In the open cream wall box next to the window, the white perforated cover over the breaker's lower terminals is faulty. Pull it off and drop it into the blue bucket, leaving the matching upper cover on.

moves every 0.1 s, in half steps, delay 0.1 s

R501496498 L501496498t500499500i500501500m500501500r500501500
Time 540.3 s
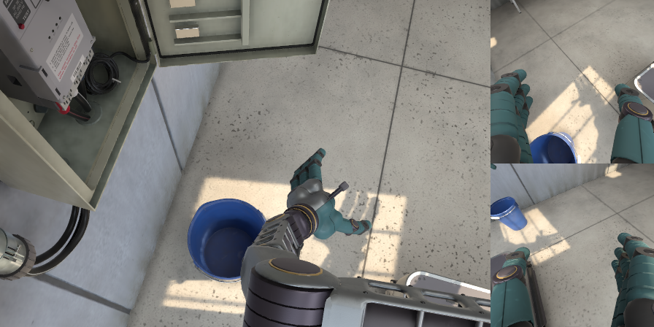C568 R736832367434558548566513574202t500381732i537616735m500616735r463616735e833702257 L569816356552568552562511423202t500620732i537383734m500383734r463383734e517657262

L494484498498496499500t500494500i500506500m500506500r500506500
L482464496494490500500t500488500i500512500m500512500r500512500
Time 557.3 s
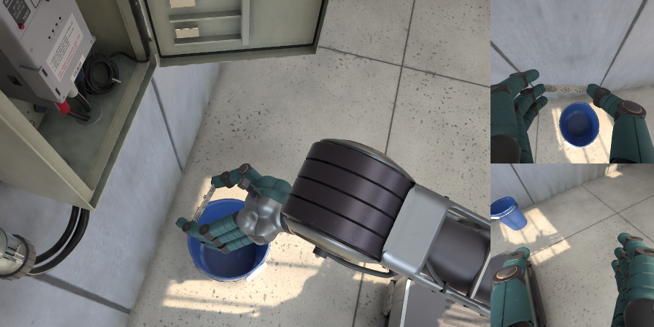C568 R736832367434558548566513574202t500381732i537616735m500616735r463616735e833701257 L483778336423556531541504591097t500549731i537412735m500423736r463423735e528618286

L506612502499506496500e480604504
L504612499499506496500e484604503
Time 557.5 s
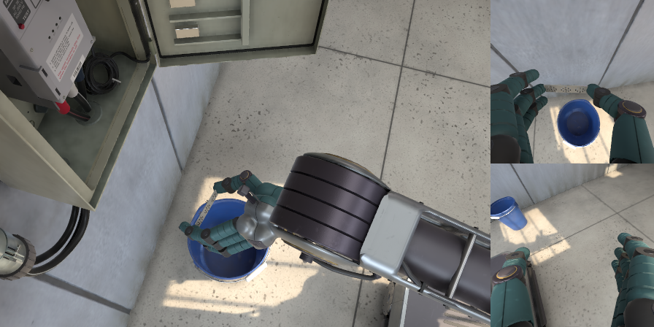C568 R736832367434558548566513574202t500381732i537616735m500616735r463616735e833701257 L483790337425557532542504591097t500549731i537412735m500423736r463423735e526629286

L504610501499506496500
L506610502500506494500
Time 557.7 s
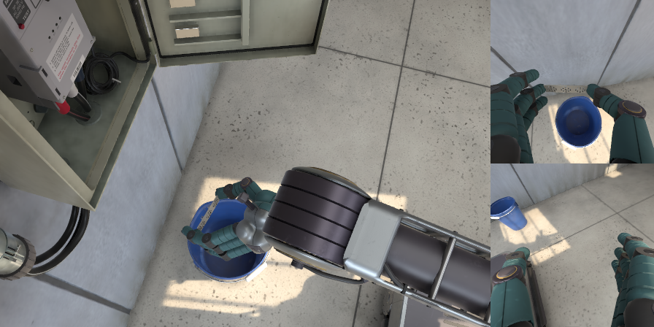C568 R736832367434558548566513574202t500381732i537616735m500616735r463616735e833701257 L484801337426558534544504590097t500549731i537412735m500423736r463423735e524641287

L508612502500506494500
L506610502499506496500
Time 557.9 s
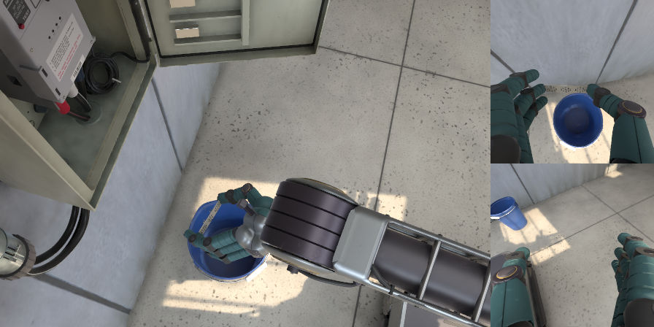C568 R736832367434558548566513574202t500381732i537616735m500616735r463616735e833701257 L484814337428559535546503589097t500549731i537412735m500423736r463423735e523652287

L506610502499506496500
L506610502500506494500
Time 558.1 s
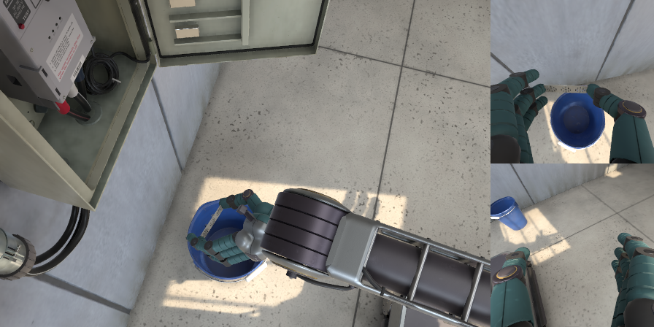C568 R736832367434558548566513574202t500381732i537616735m500616735r463616735e833701257 L485826338429560537548503588097t500549731i537412735m500423736r463423735e524663288

L504610499498506493500
L504610499497506495500
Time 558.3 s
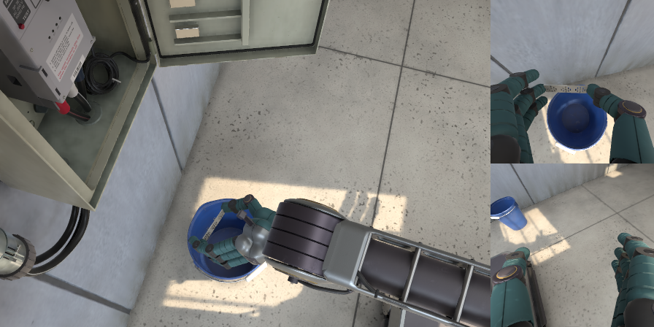C568 R736832367434558548566513574202t500381732i537616735m500616735r463616735e833701257 L486838338430561538549502587097t500549731i537412735m500423736r463423735e525673287

L506610502499506496500
L506608502499504496500
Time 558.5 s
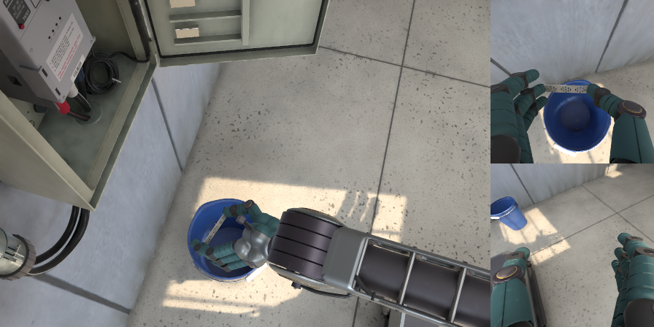C568 R736832367434558548566513574202t500381732i537616735m500616735r463616735e833701257 L486850339432562539551502586097t500549731i537412735m500423736r463423735e527684287

L504594499499504496500
L503576499499504496500
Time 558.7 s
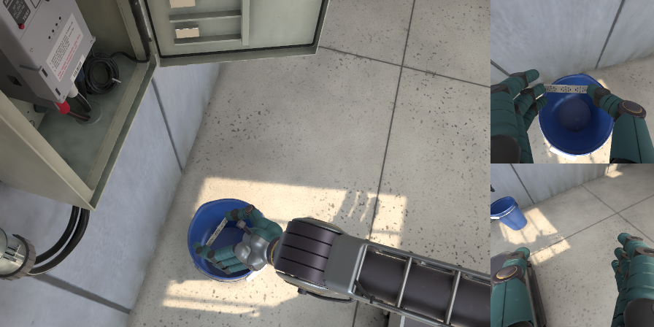C568 R736832367435558548566513574202t500381732i537616735m500616735r463616735e833701257 L487864339434562541553500585097t500549731i537412735m500423736r463423735e533699286

L501554498
L500536500499502497500
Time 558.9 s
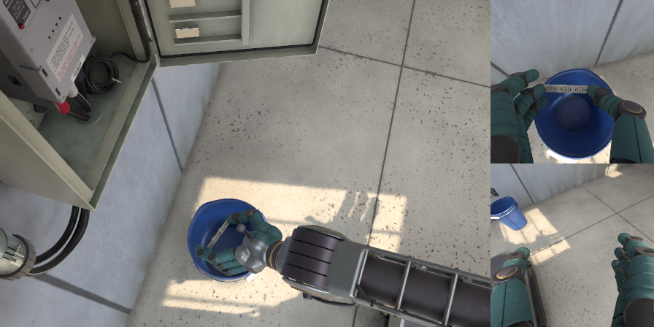C568 R736832367434558548566513574202t500381732i537616735m500616735r463616735e833701257 L487871339434563542554500584097t500549731i537412735m500423736r463423735e535706285

L500516500
hold
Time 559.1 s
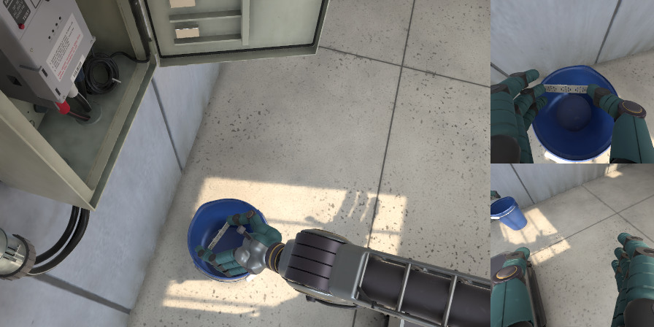C568 R736832367434558548566513574202t500381732i537616735m500616735r463616735e833701257 L487873339435563542554500584097t500549731i537412735m500423736r463423735e536707285

hold
hold
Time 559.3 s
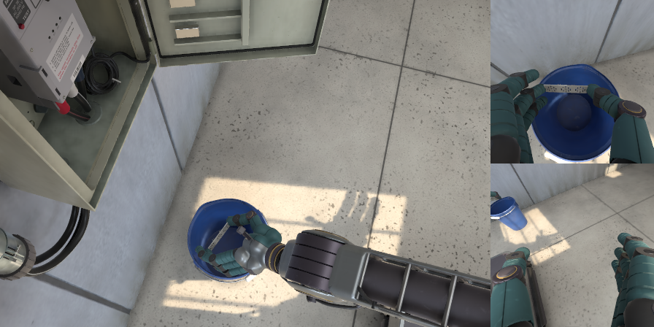C568 R736832367434558548566513574202t500381732i537616735m500616735r463616735e833701257 L487873339435563542554500584097t500549731i537412735m500423736r463423735e536708285

hold
hold
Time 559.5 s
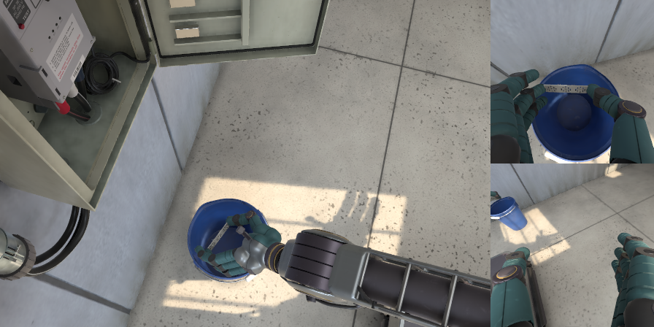C568 R736832367434558548566513574202t500381732i537616735m500616735r463616735e833701257 L487873339435564542554500584097t500549731i537412735m500423736r463423735e536707285

L499496502
hold
L499496502
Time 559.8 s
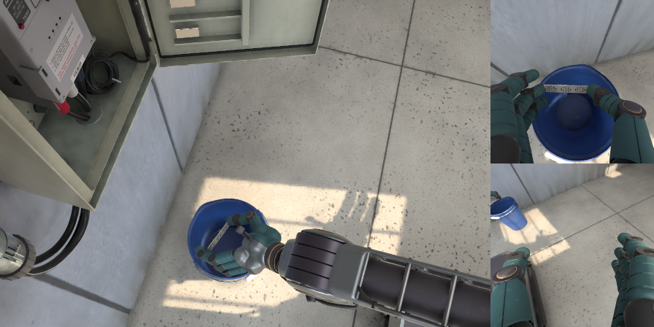C568 R736832367434558548566513574202t500381732i537616735m500616735r463616735e833701257 L487873339435564542554500584097t500549731i537412735m500423736r463423735e536707285

hold
hold
L501492498t500490498m500515500
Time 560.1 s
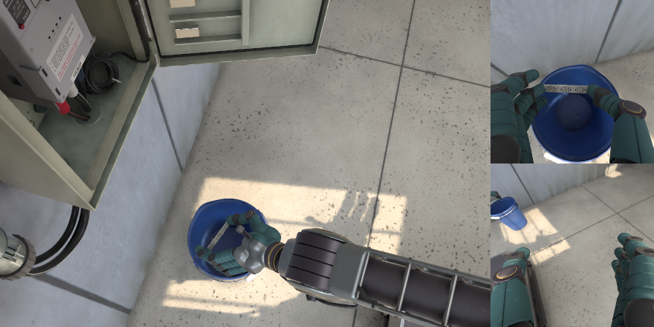C568 R736832367434558548566513574202t500381732i537616735m500616735r463616735e833701257 L487873340435564542554500584097t500549731i537412735m500423736r463423735e536708285

L501490498t500499500m500500501
L501490498t500501500i500499500m500499500r500499500
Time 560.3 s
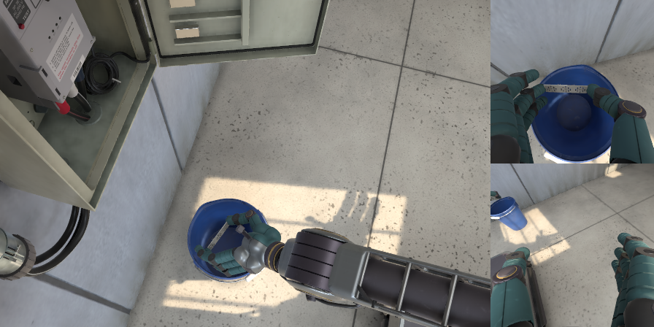C568 R736832367434558548566513574202t500381732i537616735m500616735r463616735e833701257 L487873339435564542554500584098t500549731i537412735m500422736r463423735e536707285

L501490498t500502500i500498500m500499500r500498500
L503490499t500503500i500497500m500499500r500497500
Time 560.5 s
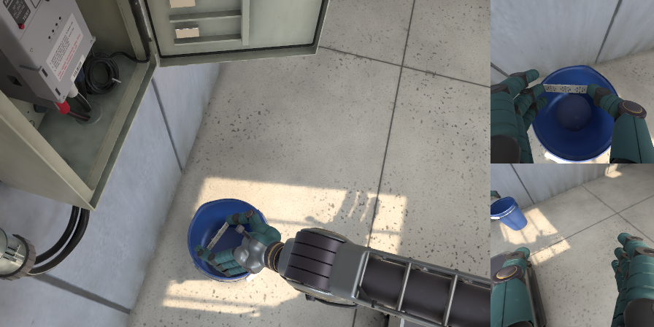C568 R736832367434558548566513574202t500381732i537616735m500616735r463616735e833701257 L487872339435564542554500584102t500550732i537411735m500420736r463422735e536706285

L503488499t500503500i500496500m500499500r500496500
L503484497t500514500i500491500m500491499r500491500
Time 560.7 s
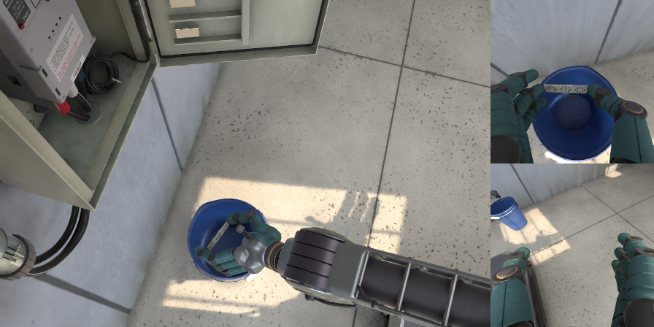C568 R736832367434558548566513574202t500381732i537616735m500616735r463616735e833701257 L487872339435564542554500584103t500551732i537410735m500420736r463421735e536706285

L503476497t500524500i500487500m500486499r500487500
L506460496t500532500i500484500m500482499r500484500
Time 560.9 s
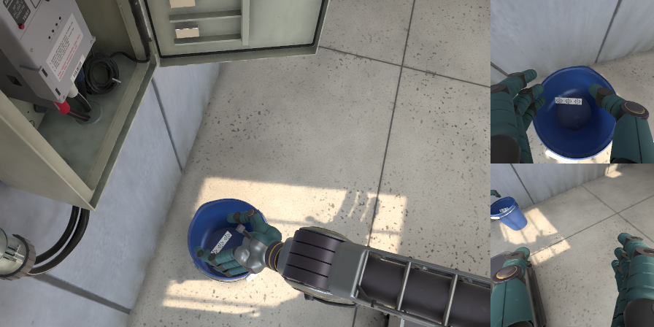C568 R736832367434558548566513574202t500381732i537616735m500616735r463616735e833701257 L488870339435564542554500584115t500558732i537404735m500415736r463415735e535705285

L508444494t500531500i500483499m500482499r500483499
L511428491t500523500m500487500
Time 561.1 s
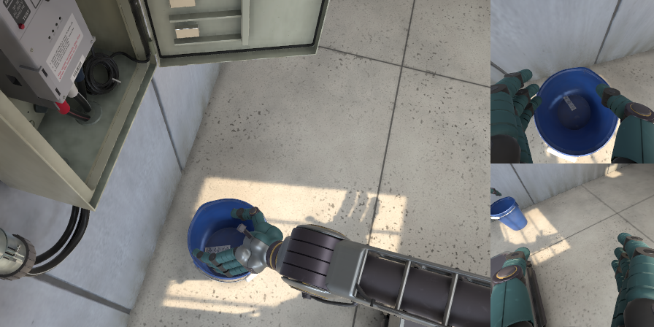C568 R736832367434558548566513574202t500381732i537616735m500616735r463616735e833701257 L489864338435564541554500584154t500582732i537390735m500400735r463402735e532699285

L513418492i500495500m500494500r500495500
L513412492i500501500m500500499r500500501
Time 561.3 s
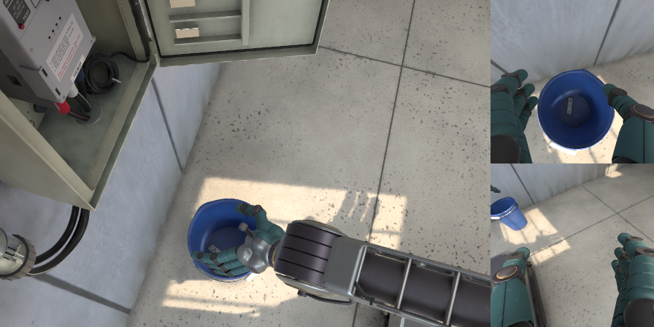C568 R736832367434558548566513574202t500381732i537616735m500616735r463616735e833701257 L490859338435564541554500584169t500591732i537385734m500394735r463397734e531695286

L513414492i500504500m500504499r500503500
L511426493i500504500m500504500r500504500
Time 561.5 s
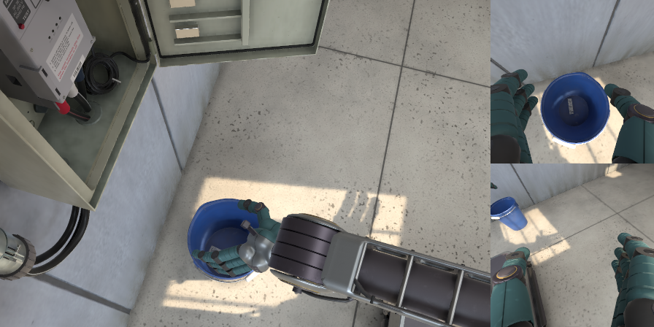C568 R736832367434558548566513574202t500381732i537616735m500616735r463616735e833702257 L491848336435564541554500584170t500594732i537387734m500396734r463398735e527683286

L510444495i500504500m500504500r500504500
L505468497i500504500m500504500r500504500
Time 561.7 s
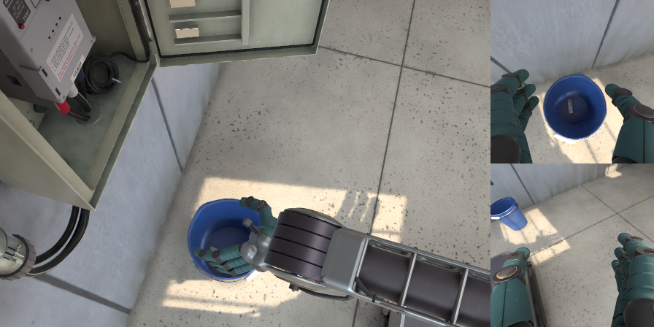C568 R736832367434558548566513574202t500381732i537616735m500616735r463616735e833702257 L492842336435564541554500584169t500595732i537390734m500398735r463401735e525677286

L503486499i500504500m500504500r500504500
Li500504500m500504500r500505500
